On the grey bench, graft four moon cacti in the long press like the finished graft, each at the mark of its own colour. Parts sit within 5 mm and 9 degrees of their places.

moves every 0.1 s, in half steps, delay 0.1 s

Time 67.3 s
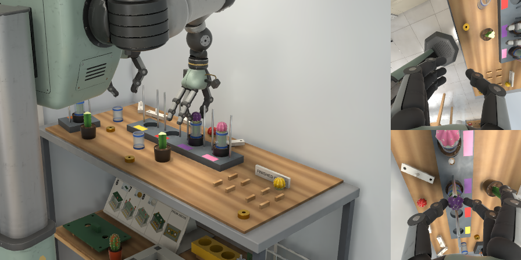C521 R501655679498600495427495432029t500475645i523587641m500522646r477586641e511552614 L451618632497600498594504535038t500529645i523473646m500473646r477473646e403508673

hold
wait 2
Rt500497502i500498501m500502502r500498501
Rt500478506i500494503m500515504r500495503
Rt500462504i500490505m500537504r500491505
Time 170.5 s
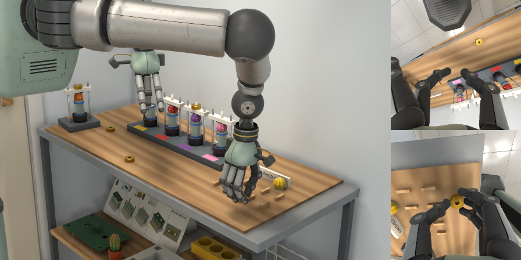C521 R528669582498600496426496432024t500481644i523512645m500523647r477512645e521558521 L465630637500600497477503597018t500519645i523398629m500483647r477398629e434529700

R483438615501498498500e508470596
R483442615
R484442614501500498500
R483444612501500498500e485464609
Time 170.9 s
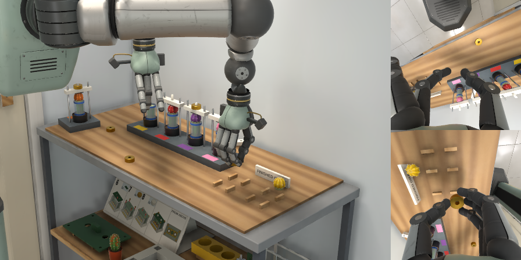C521 R526656607499600497427498432024t500481644i523512645m500523647r477512645e523552541 L465630638500600496477504597018t500519645i523398629m500483647r477398629e434529700

R482444614e477456610
R483442615501500498500e470466606
R482442614501500498500e460464605
R483446612502500497500e450460605
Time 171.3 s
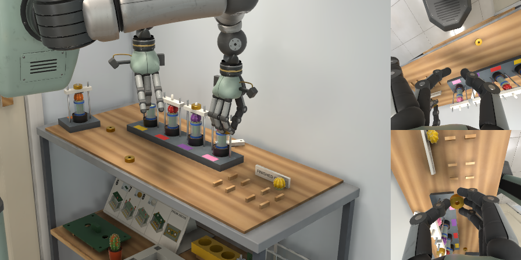C521 R523643633500600498427499432024t500481644i523512645m500523647r477512645e519544564 L465630637501600496477504597018t500519645i523398629m500483647r477398629e434529700

R484454611
R486474595
R489496572
R495514536
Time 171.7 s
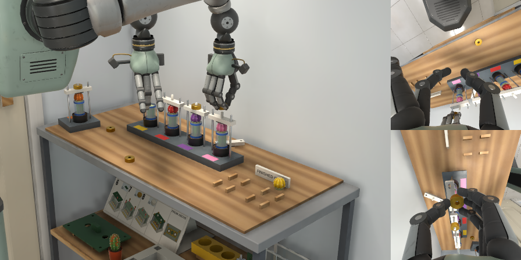C521 R520636656502600498427500432024t500481644i523511645m500523647r477512645e507539585 L465630638501600496477504597018t500519645i523398629m500483647r477398629e434529700

R498518509t500509498m500484496r500499500
R499512494
hold
Rt500510497i500499500m500484495r500499500
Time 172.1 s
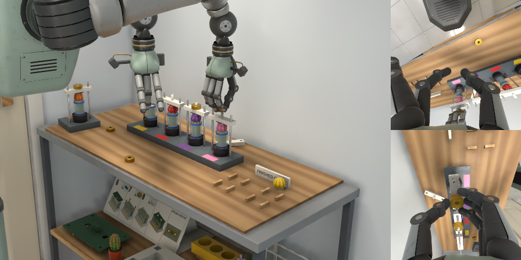C521 R520639659502600498427500432024t500481644i523511645m500523648r477511645e504542591 L465630638501600496477504597018t500519645i523398629m500483647r477398629e434529700

hold
hold
Rm500485495
R501498496t500509497m500487496
Rt500508498r500501500
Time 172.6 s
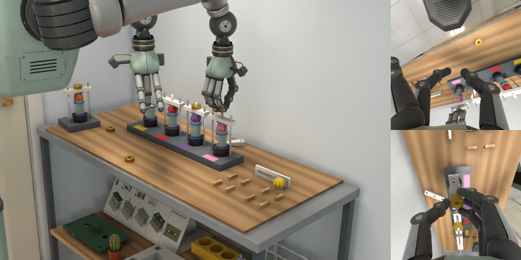C521 R520639659502600499427500432024t500481644i523511645m500523648r477510645e504542591 L465630638501600496477504597018t500519645i523398629m500483647r477398629e434529700

Rt500507498i500501500
R498498496m500486495
Rt500507498m500487496
Rm500486495
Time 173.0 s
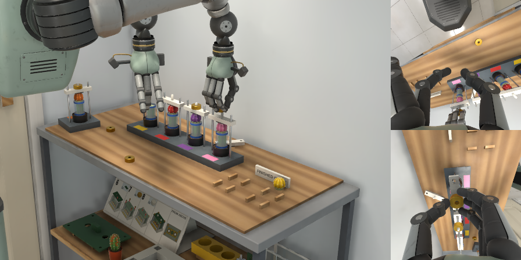C521 R520639658502600499427500432025t500480645i523511645m500522647r477511645e504542590 L465630638501600496477504597018t500519645i523398629m500483647r477398629e434529700

R500498500500500503500
R503500502502500507500
R503502502502498507500
R503506500502500504500
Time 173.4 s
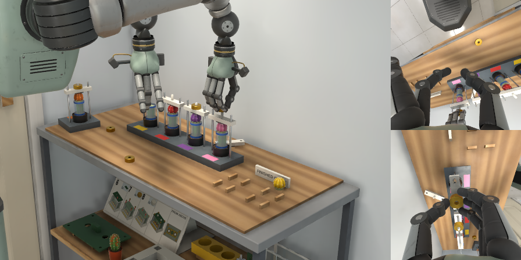C521 R520639659499600499427499432025t500480645i523512645m500522647r477511645e504543591 L465630638501600496477504597018t500519645i523398629m500483647r477398629e434529700

R498508499
R497510498500500500500
R495512496
R498496496t500510497
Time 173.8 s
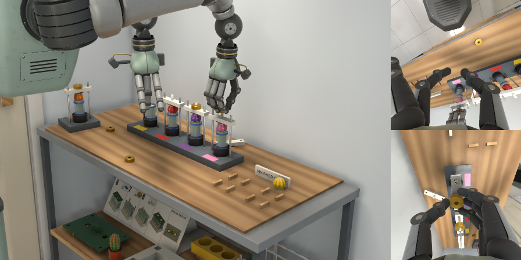C521 R521641659498600500427498432024t500479645i523512645m500521647r477511645e504544591 L465630638501600496477504597018t500519645i523398629m500483647r477398629e434529700

Rm500487497
hold
hold
hold
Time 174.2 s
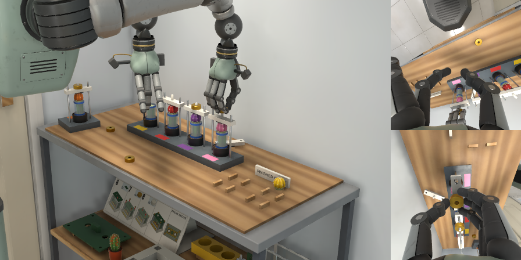C521 R521641659498600499427498432025t500480645i523512645m500522647r477511645e504544591 L465631638500600496477504597018t500519645i523398629m500483647r477398629e434530700

hold
Rt500507497m500488496
R497494498t500507498r500501501
R497484498t500506498m500488497
